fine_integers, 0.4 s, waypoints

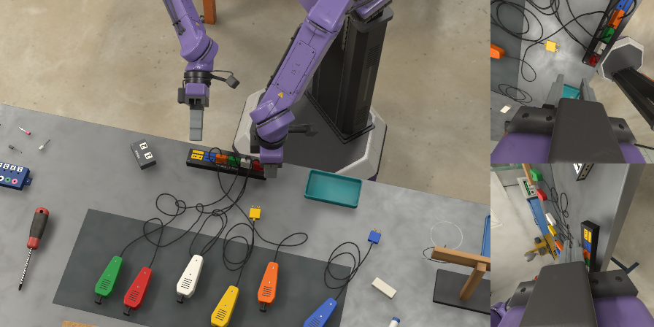R 514 220 72, 49 72 -49, -28 -40 -87, 4. L 418 409 125, 1 -1 -100, -53 -85 0, 33. Camera 907 1184 1755, -24 -43 -87, -86 51 -2
51363,22038,7213,-20093,6158,-3567,402,41836,40904,12467,30159,-8660,99,3336

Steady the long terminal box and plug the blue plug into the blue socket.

46361,24939,15170,-18672,5015,-2327,2093,34883,53748,11280,31355,-1024,51,4089
